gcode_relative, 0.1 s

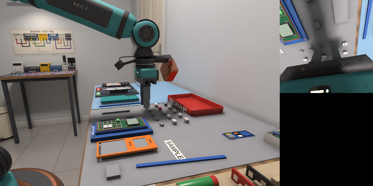R 631 1 42, 0 -1 -100, -11 99 -1, 26. Camera 547 -539 211, 12 96 -24, 99 -13 -2

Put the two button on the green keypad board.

G91 G1 X3.3 Y3.9 Z-1.8
